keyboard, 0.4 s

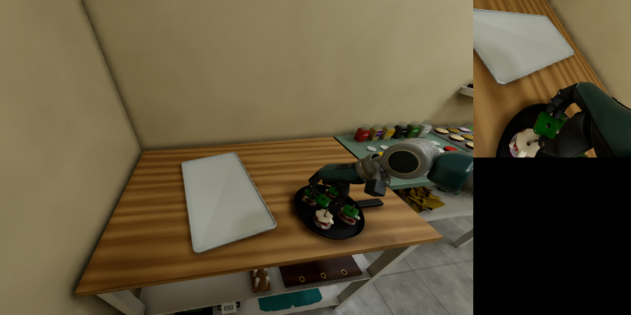R 250 403 335, 0 100 -1, -67 1 74, 33, tips 15 23 124, 24 71 125, 7 71 125, -10 41 58, -22 41 52. Base. Head -14 37. Camera 1373, 0 61 79, 100 0 0

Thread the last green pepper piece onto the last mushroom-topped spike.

> d9 f1 s6 x15
